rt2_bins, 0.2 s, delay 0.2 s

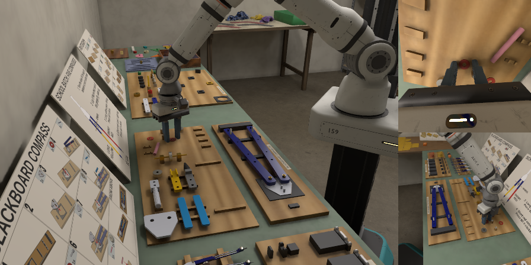R 377 -496 12, 0 0 -100, 93 -36 0, 30. Base. Camera 1147 132 511, -74 -50 -44, -55 83 -1

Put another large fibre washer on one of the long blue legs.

0 128 128 128 128 128 128 210 128 128 128
